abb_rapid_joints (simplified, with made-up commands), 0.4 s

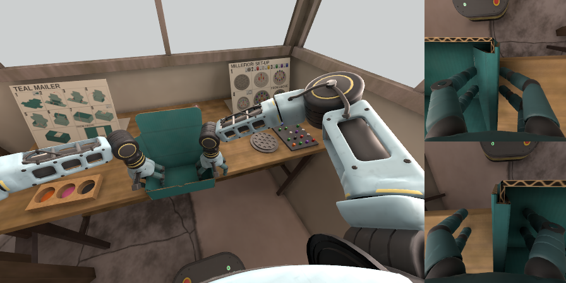R joints 105 26 -126 102 99 -60 -19, 444 -105 817, 0 -2 -100, 4 100 -2, 90, tips 19 -53 131, 19 53 131, -19 53 131, -19 -53 131. L joints 93 41 -109 103 91 -70 -32, 456 139 834, -1 -7 -100, 5 100 -7, 34, tips 18 13 132, 19 -38 131, -19 -38 132, -19 14 131. Torso joints 651. Base. Camera 129 -21 1352, 67 -18 -72, -26 -97 0
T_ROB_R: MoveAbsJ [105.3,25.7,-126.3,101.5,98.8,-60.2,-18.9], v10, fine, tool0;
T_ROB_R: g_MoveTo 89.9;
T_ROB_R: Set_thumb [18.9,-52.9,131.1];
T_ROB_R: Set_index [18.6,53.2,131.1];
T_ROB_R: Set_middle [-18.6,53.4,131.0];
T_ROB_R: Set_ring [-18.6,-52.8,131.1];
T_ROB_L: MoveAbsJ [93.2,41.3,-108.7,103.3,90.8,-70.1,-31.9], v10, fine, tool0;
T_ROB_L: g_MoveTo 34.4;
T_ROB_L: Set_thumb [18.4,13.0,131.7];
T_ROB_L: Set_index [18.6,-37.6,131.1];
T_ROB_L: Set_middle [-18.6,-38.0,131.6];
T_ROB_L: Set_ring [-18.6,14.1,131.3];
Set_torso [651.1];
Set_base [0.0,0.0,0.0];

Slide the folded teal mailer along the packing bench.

T_ROB_R: MoveAbsJ [104.9,24.2,-126.8,100.5,98.5,-61.0,-18.1], v20, fine, tool0;
T_ROB_R: g_MoveTo 89.6;
T_ROB_R: Set_thumb [18.9,-52.5,131.0];
T_ROB_R: Set_index [18.6,52.7,132.0];
T_ROB_R: Set_middle [-18.6,48.5,132.0];
T_ROB_R: Set_ring [-18.6,-52.4,131.1];
T_ROB_L: MoveAbsJ [91.3,45.5,-106.8,103.8,93.3,-66.2,-36.6], v50, fine, tool0;
T_ROB_L: g_MoveTo 5.5;
T_ROB_L: Set_thumb [18.4,-2.6,124.9];
T_ROB_L: Set_index [18.6,-13.9,127.1];
T_ROB_L: Set_middle [-18.6,-15.2,127.5];
T_ROB_L: Set_ring [-18.6,-7.3,121.8];
Set_base [-0.1,0.1,0.0];
